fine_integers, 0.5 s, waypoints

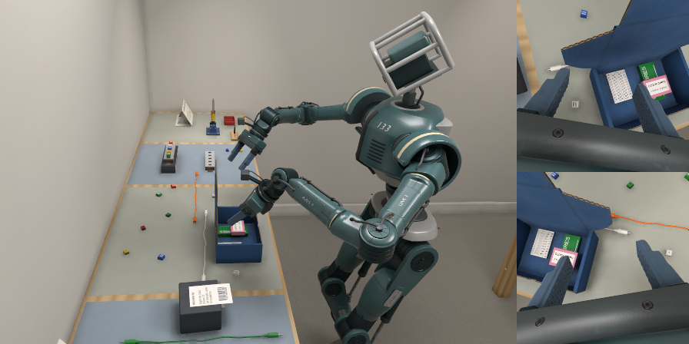R 540 -195 224, 59 26 -77, 40 -92 -1, 76. L 562 125 209, 57 -33 -75, -47 -88 3, 76. Base. Camera 676 1174 906, -14 -88 -46, -99 13 6
54007,-19512,22389,-27673,-5711,-10019,7635,56221,12523,20926,26909,-6589,9974,7612,0,0,0

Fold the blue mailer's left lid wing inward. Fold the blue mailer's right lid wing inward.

56281,-18175,23609,-26661,-7524,-10187,7635,56606,16441,22518,25643,-7739,11263,7612,6,-22,4
